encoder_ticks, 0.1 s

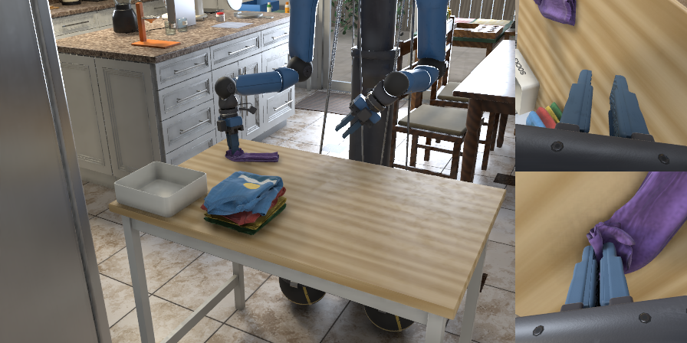R joints 28 -4 98 10 -94 2, 390 -342 799, 8 14 -99, 50 85 16, 7. L joints -7 -22 122 41 -81 24, 338 37 909, 20 -68 -71, -20 68 -71, 22. Torso joints 734. Base. Camera 1888 572 1505, -80 -44 -41, -47 88 -3
2372,2004,3163,2156,982,2076,7,1964,1793,3440,2514,1128,2322,22,734,0,0,2048

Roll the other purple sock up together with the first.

2362,2005,3159,2146,985,2085,7,1964,1793,3440,2514,1127,2323,22,734,0,0,2048
